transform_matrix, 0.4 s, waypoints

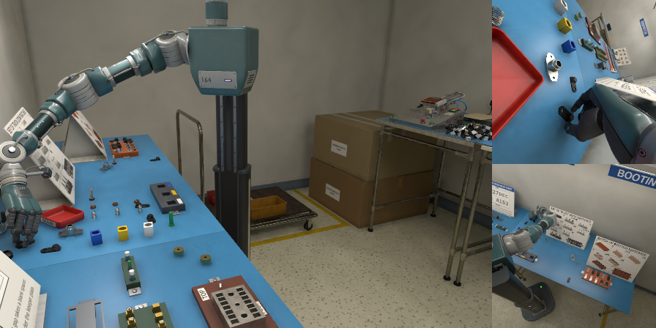R 641 -321 916, 37 -9 -93, 24 97 0, 13, tips 15 27 125, 15 66 126, 6 44 74, -10 40 66, -22 39 59. Base. Camera 1281 463 1389, -91 -27 -30, -29 96 1
matrix: -0.900 0.235 0.367 0.641 0.218 0.972 -0.090 -0.321 -0.378 -0.001 -0.926 0.916; gripper: 0.013; thumb: 0.015 0.027 0.125; index: 0.015 0.066 0.126; middle: 0.006 0.044 0.074; ring: -0.010 0.040 0.066; little: -0.022 0.039 0.059
base: 0.000 0.000 0.000

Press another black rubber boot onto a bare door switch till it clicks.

matrix: -0.899 0.236 0.368 0.639 0.218 0.972 -0.091 -0.321 -0.379 -0.001 -0.925 0.917; thumb: 0.015 0.027 0.124; middle: 0.006 0.044 0.075; little: -0.021 0.039 0.059
